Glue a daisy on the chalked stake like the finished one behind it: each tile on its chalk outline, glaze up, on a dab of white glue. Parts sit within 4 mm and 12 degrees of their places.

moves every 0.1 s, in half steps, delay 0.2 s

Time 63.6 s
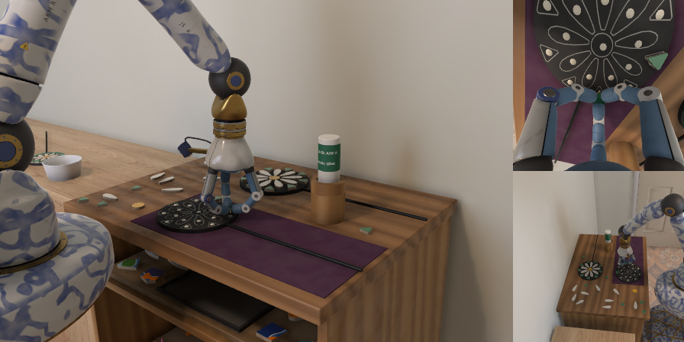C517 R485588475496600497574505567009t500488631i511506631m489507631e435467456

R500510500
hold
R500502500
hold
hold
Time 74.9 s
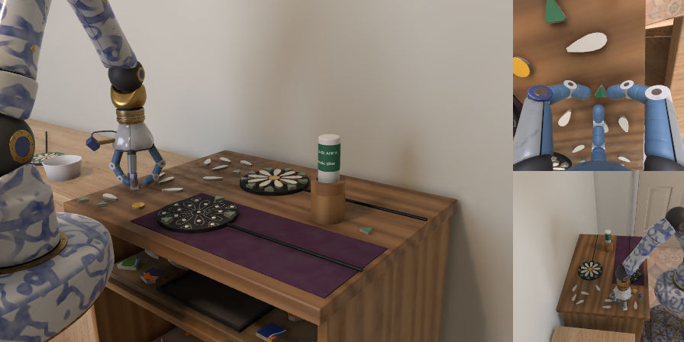C517 R431590523500600500491500600027t500479632i519511633m482511633e416467470

R493512502
R498518501
R500512500
hold
Rt500505500i496498500m504498500
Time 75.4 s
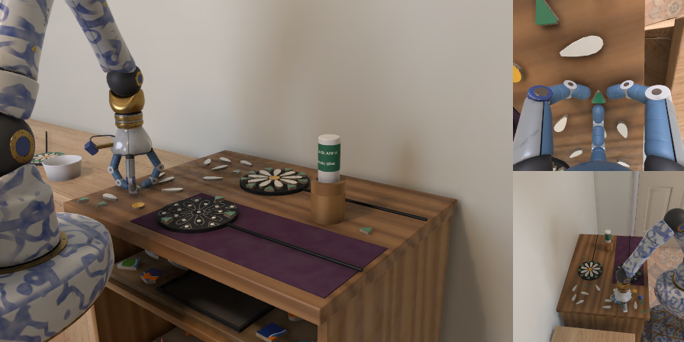C517 R429593524500600500491500600026t500479632i519511632m482510632e416468472

hold
hold
Rt500503501i496498501m503498501
Rt500503501m503498501
Rt500503501i496498501m503498501
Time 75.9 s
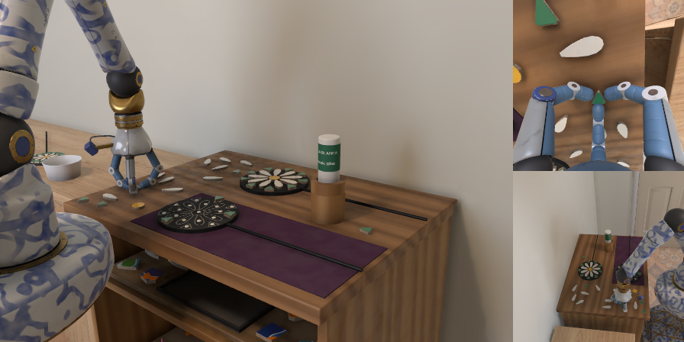C517 R429593523500600500491500600016t500484632i515509632m486508632e416468472

Rt500504500i496498500m504498500
Rt500501500i496498500m502499500
Rt500501499i498498498m503499498
Rt500503497i495497496m506497496
Rt500506496i492495494m508495494
Rt500505497i492496495m508496495
hold
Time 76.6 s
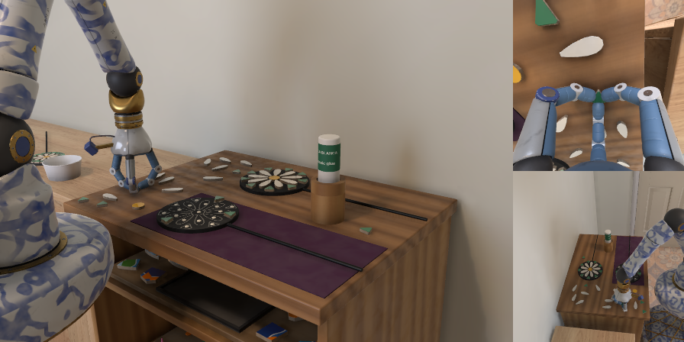C517 R429593524500600500491500600009t500487631i511506631m489506631e416468472

hold
R502494499
R502482499
R508466494500502500500
R518456487500506500500
R543458473500510500500
